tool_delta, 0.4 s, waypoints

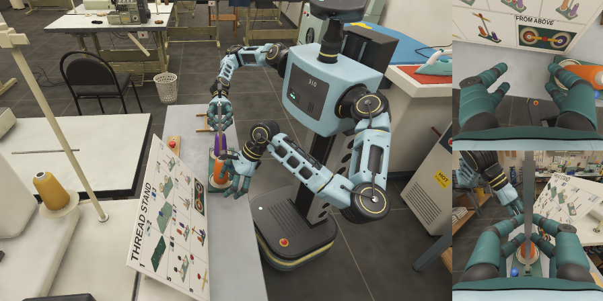R -18 528 751, 2 15 -99, -100 0 -2, 5, tips 18 -9 130, 19 12 131, -19 11 131, -19 -10 130. L 14 623 548, -44 89 -9, -21 -1 98, 61, tips 19 39 131, 19 -39 131, -19 -39 131, -19 39 131. Base. Camera 754, 0 66 76, 100 -1 0

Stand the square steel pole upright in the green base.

R496500499500500499495t500527484i501462470m501461471r501538471 L500500500500500500501i500499500m500500500r500500500 B500500500
